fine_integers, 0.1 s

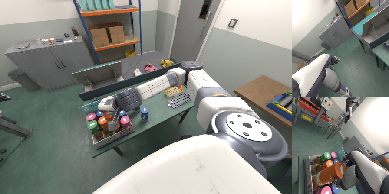R 435 -20 295, 18 4 -98, 74 65 17, 35, tips 16 12 125, 14 80 125, 7 45 62, -10 43 56, -22 42 51. L 713 397 349, 0 0 -100, -100 0 0, 96, tips 15 12 123, 21 -106 124, 4 -106 125, -13 -107 122, -28 -104 102. Base. Camera 116 -40 737, 55 -35 -76, -53 -85 0
43515,-1988,29458,12397,27157,1747,3514,1636,1236,12458,1434,8002,12538,654,4498,6250,-1025,4301,5608,-2182,4156,5104,71307,39699,34907,22215,-22209,-18,9600,1507,1197,12309,2110,-10565,12424,396,-10618,12530,-1255,-10691,12154,-2815,-10437,10222,0,0,0

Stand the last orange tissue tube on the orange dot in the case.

44360,-1494,25358,12338,27176,1828,1996,1639,2467,12347,1628,6872,12431,656,4504,6247,-1061,4246,5583,-2118,4109,5135,71274,39592,34978,22217,-22213,-12,9600,1504,1197,12309,2112,-10565,12424,396,-10618,12530,-1257,-10691,12154,-2817,-10436,10223,1,-1,-1
